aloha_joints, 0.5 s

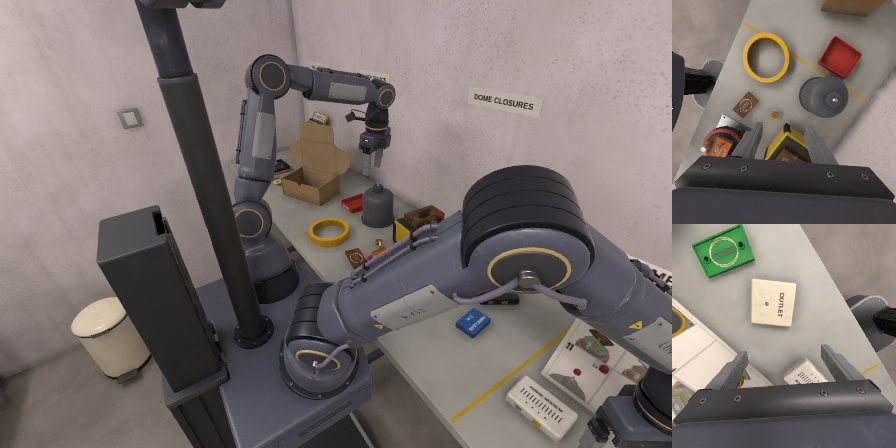R joints 42 27 -2 88 -17 52 -91, 378 -540 959, 0 0 -100, -84 55 0, 104. L joints -16 24 -14 82 -20 80 -57, 483 257 1131, -5 10 -99, 91 42 -1, 60. Torso joints 573. Base. Camera -82 -534 1548, 39 74 -54, 86 -50 -7
[-0.282, 0.415, -0.248, 1.435, -0.352, 1.393, -0.995, 0.54, 0.730, 0.463, -0.033, 1.542, -0.304, 0.913, -1.586, 0.95, 0.573, 0.000, 0.000, 0.000]

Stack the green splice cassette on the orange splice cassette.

[-0.282, 0.416, -0.248, 1.435, -0.352, 1.393, -0.994, 0.54, 0.980, 0.735, 0.033, 1.028, -0.246, 1.100, -2.067, 0.95, 0.573, 0.000, 0.000, 0.000]
